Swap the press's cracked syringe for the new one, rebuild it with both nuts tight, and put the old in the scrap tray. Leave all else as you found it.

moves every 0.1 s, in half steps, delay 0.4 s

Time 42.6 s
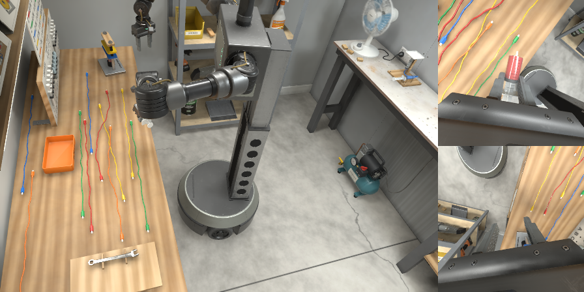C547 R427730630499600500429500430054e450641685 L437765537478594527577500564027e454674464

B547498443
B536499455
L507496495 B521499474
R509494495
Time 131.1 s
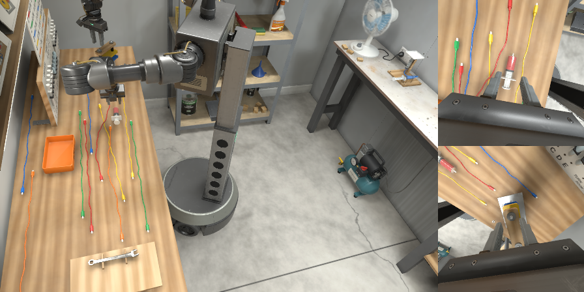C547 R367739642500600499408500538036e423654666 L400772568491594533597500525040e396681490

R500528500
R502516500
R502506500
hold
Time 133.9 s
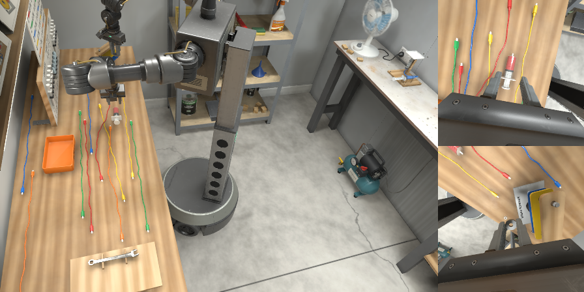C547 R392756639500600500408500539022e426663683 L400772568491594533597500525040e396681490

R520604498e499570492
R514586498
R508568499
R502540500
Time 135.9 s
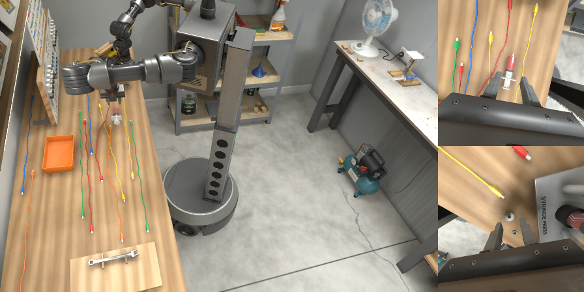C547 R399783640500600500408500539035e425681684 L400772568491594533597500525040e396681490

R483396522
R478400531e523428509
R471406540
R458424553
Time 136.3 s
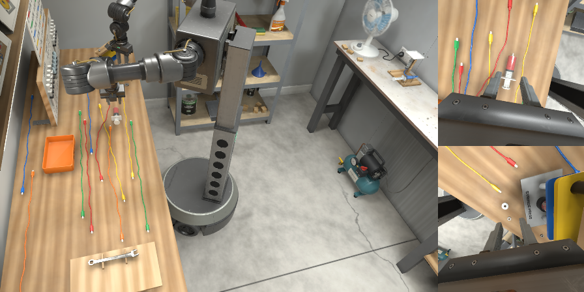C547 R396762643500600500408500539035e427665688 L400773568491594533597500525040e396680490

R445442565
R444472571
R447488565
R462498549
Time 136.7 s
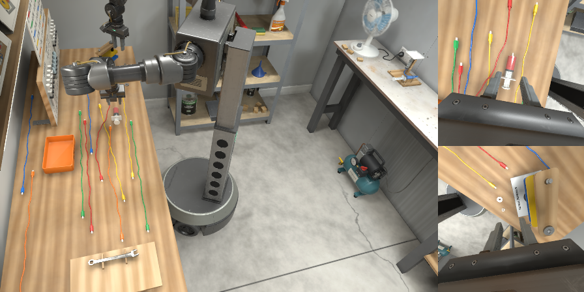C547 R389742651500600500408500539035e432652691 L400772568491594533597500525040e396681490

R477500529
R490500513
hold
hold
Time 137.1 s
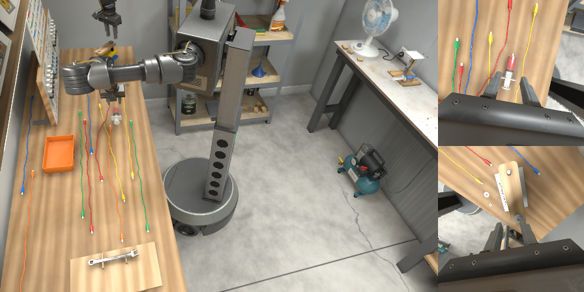C547 R379739664500600499408500539035e432651690 L400773568491594533597500525040e396681490

R500500500
R500502500
R500510500
R502522500
R502536500
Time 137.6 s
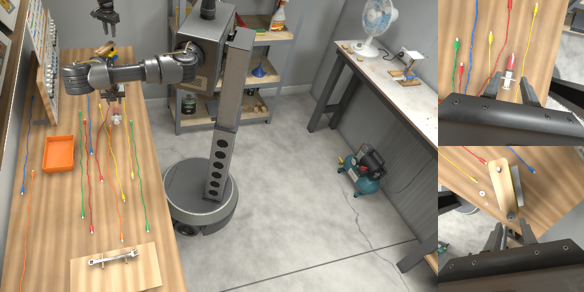C547 R377739666500600500408500539035e432652690 L400772568491594533597500525040e396681490

R500542500
R500538500
R500528500
R500516500
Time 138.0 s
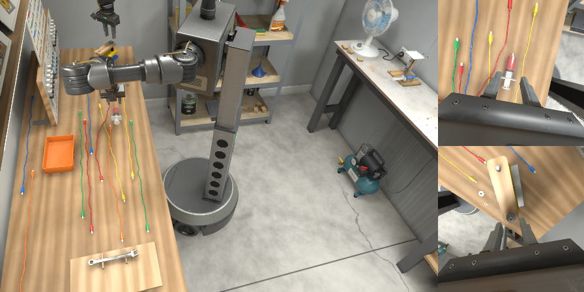C547 R377743666500600500408500539035e431654690 L400772568491594533597500525040e396681490

R500508500
hold
hold
R500498500500500500480
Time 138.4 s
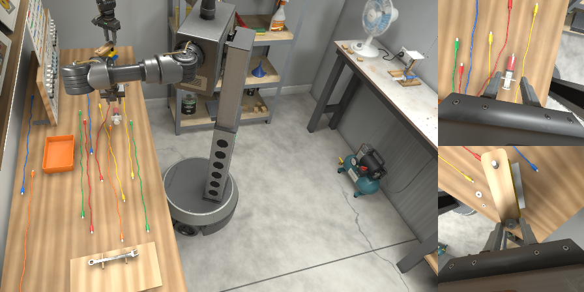C547 R377749666500600500408500539035e430658690 L400772568491594533597500525040e396681490

hold
hold
hold
hold
hold
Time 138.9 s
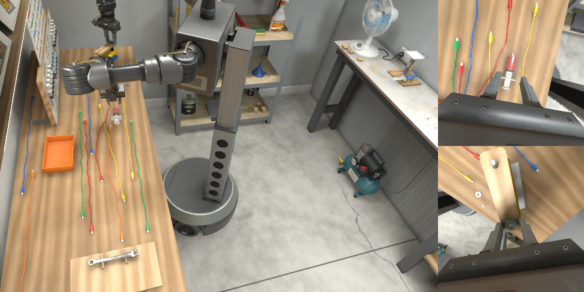C547 R377749666500600500408500539031e430659690 L400772568491594533597500525040e396681490

R500500500500500500492
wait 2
R502488500
R502476500e504478498
R500466502
R501464510
R500474532500504500500
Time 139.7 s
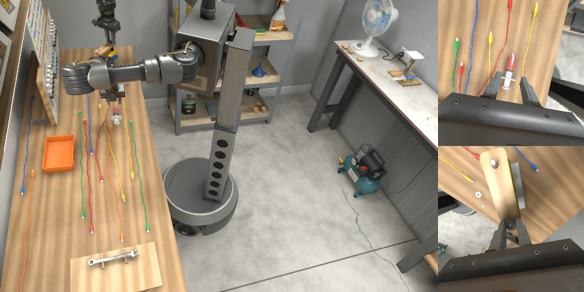C547 R377749666500600500408500539022e430658690 L400772568491594533597500525040e396681490

R499492559500508500500
R500516583500510500500
R499536591500510500500
R500564581500512500500
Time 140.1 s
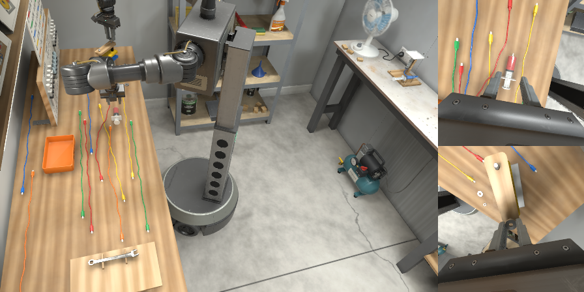C547 R377742667500600500408500539022e432653691 L400772568491594533597500525040e396681490

R499586563500514500500
R499602544502512500500
R498606532502512502500
R499610526500512502500
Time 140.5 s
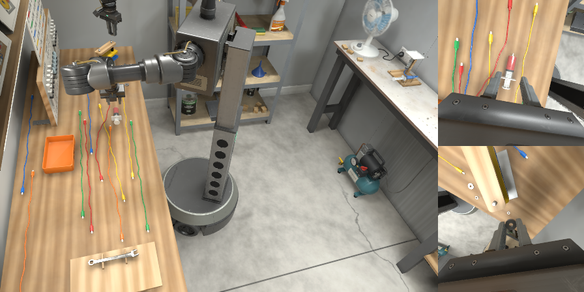C547 R377747683500600500411500545022e434659698 L400772568491594533597500525040e396681490

R501612524500514502500
R501610522500512500500
R500604518500512500500
R499588510
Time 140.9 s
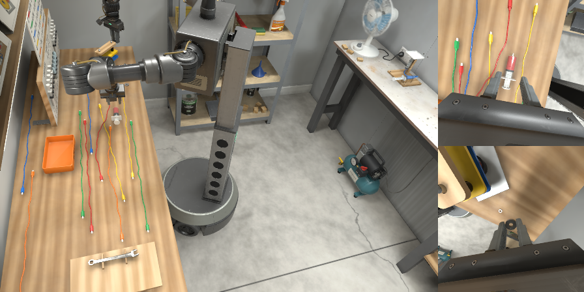C547 R376768692500600500415500553022e432675699 L400772568491594533597500525040e396681490

R498566504500504502500
R498540500
R502524502500502502510
R500510500
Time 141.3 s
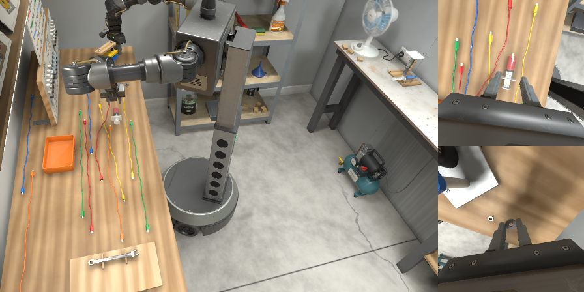C547 R377787696501600500420501560022e431688696 L400772568491594533597500525040e396681490

R500502500500500500500
hold
hold
hold
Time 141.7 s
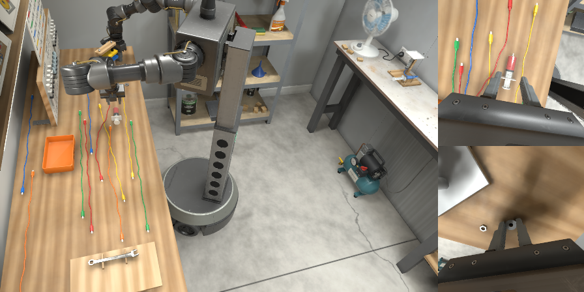C547 R377798697500600500421500562031e431696693 L400772568491594533597500525040e396681490

hold
R500488500
R500470498500500500521
R499442494500498500500
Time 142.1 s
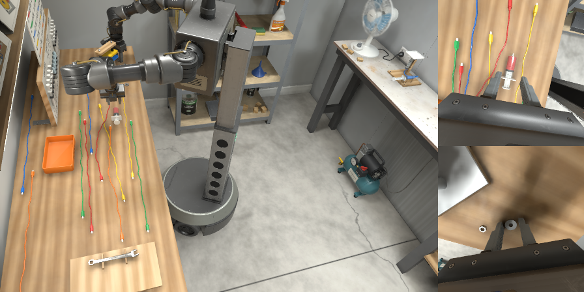C547 R376798697500600500421500561032e430696693 L400773568491594533597500525040e396681490

R500420486500494500500
R498402480500492500500
R499394474500490500500
R497388472500490500500e505416507
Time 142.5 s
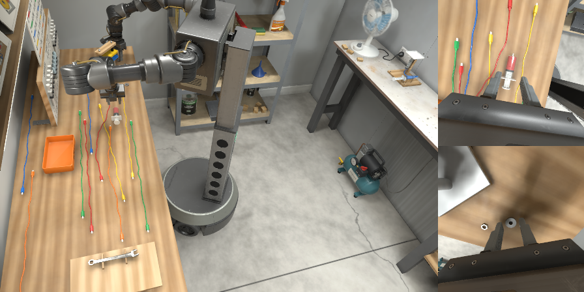C547 R376794697500600500421500561041e431694694 L400772568491594533597500525040e396681490

R496388470500488498500
R498390466500488498500
R497394458500490498500
R496400446500490500500
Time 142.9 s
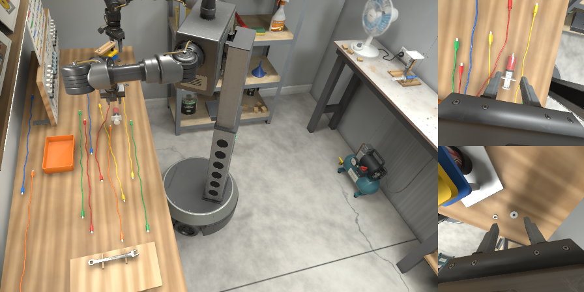C547 R376771692499600500417499556053e432676700 L400772568491594533597500525040e396681490

R494412430500488500500
R491434412500488498500
R488458401500490498500e478460434
R488478399500490500500e478466432
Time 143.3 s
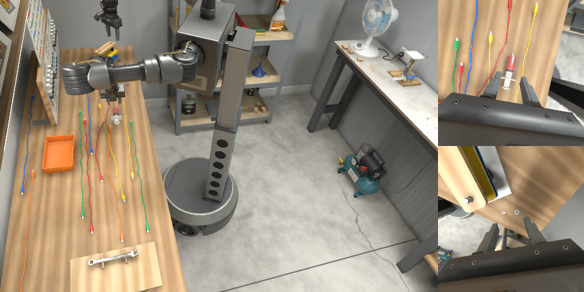C547 R375749683499600500413499549053e433661697 L400772568491594533597500525040e396681490

R491490408500492500500e478480438
R494498430500494500500
R495498458500496500500
R498500482
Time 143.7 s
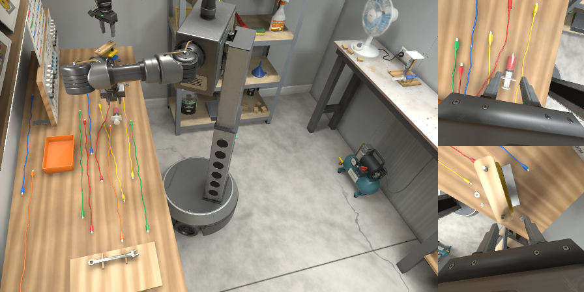C547 R373739667500600500410500543053e430655689 L400772568491594533597500525040e396681490

R499500494
hold
hold
R500508500
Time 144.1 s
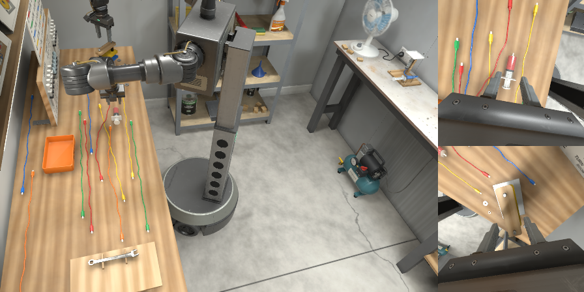C547 R372738654500600501408500539053e427652679 L400772567491594533597500525040e396681490

R500518500
R500534500
R500546500
R500548500
R500540502
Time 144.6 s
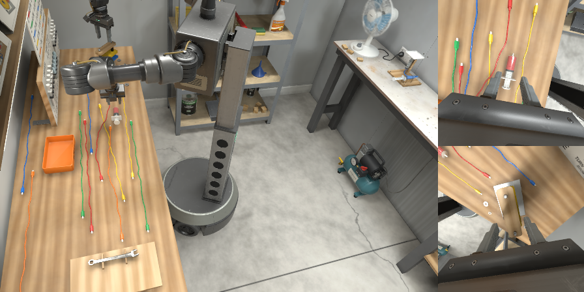C547 R372739654500600500408500539053e427653678 L400772568491594533597500525040e396681490

R502528500
R502520500
R500512500
R500506500
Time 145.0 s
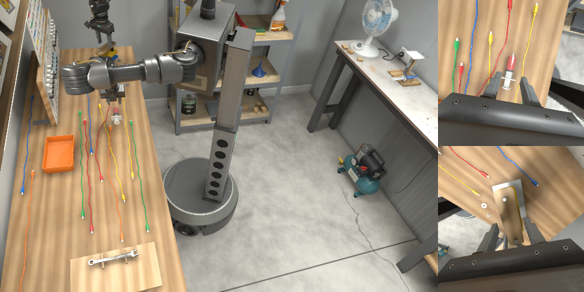C547 R372748654500600500408500539053e425659679 L400772568491594533597500525040e396681490

hold
R500500500498498500476
hold
R502500500500500500500
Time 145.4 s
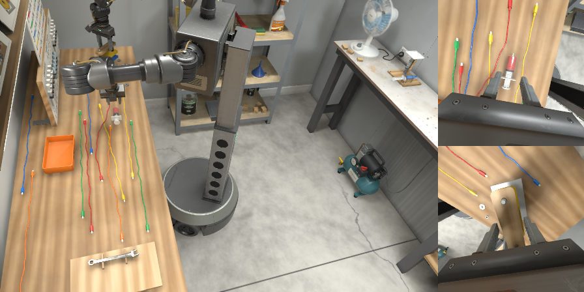C547 R372752654500600500408500539053e425662679 L400772568491594533597500525040e396681490

R502500500
hold
hold
hold
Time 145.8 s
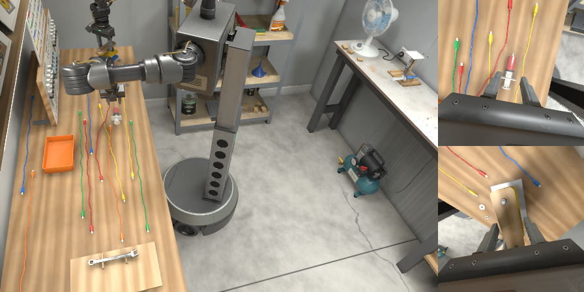C547 R372752654500600500408500538041e425662679 L400772568491594533597500525040e396681490

hold
R500488500
R500476500
R500464500
R500460502
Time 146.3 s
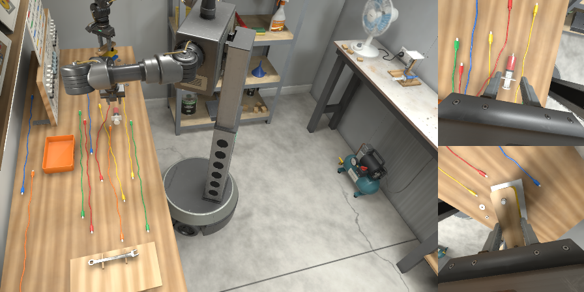C547 R372752654500600500408500539039e425662679 L400772568491594533597500525040e396681490

R503462510500498500500
R507468521500496500500
R512482549500490500500
R518494578500484498500e526484549
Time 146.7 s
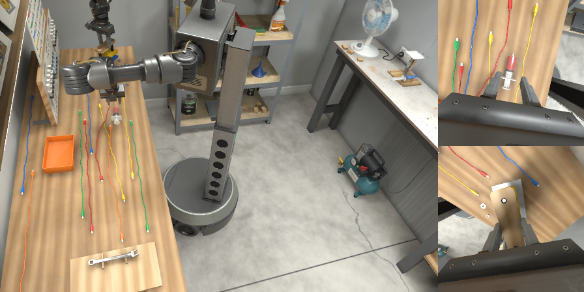C547 R372746654500600500408500539039e426658679 L400772568491594533597500525040e396681490

R524500602500480498500e534484562
R528500612500478500500
R528504613500476500500
R528508613500476500500
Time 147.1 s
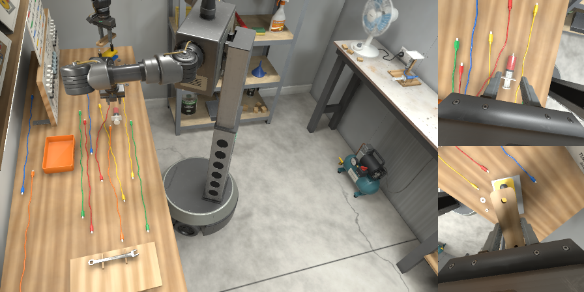C547 R374742660500600500406500534039e428655683 L400772567491594533597500525040e396681490

R525518610500476500500e535516560
R525530606502476500500e533526556
R523554594502476500500e524542547
R518574580500476500500e517558540
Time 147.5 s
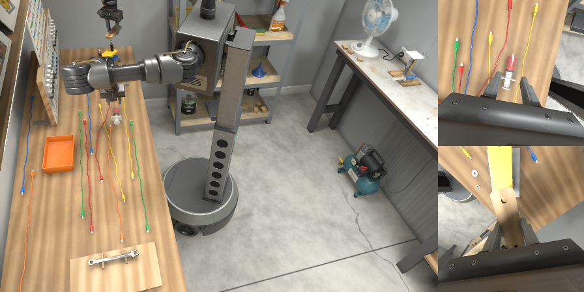C547 R379743683500600499402500518039e435652696 L400772568491594533597500525040e396681490

R513596559500476500500e505576528
R508604535502476500500e498578514
R504612518502476500500e491584505
R501612508500478502500e492584497
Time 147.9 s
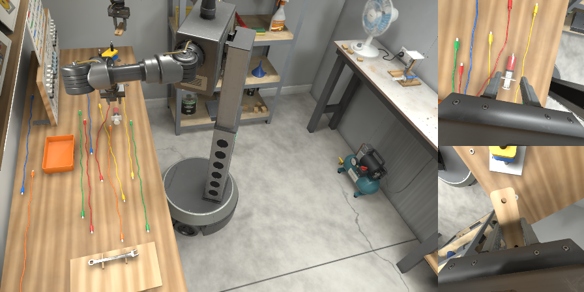C547 R384753706500600499400500499039e442661710 L400772568491594533597500525040e396681490

R500614502500478502500
R500608500500478502500
R500590500500484500500
R500568498500492500500
